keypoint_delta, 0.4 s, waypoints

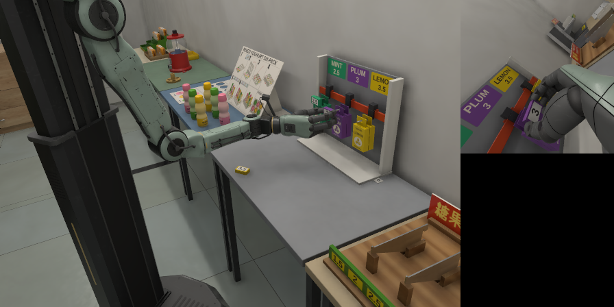R 285 527 1178, 91 -4 41, 41 -2 -91, 42, tips 19 25 148, 31 86 150, 8 86 149, -13 52 67. Base. Camera 715, -5 48 87, 100 10 0

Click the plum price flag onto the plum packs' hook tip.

R503498500509500482495504509t503529492i498484496m499486496r500500500
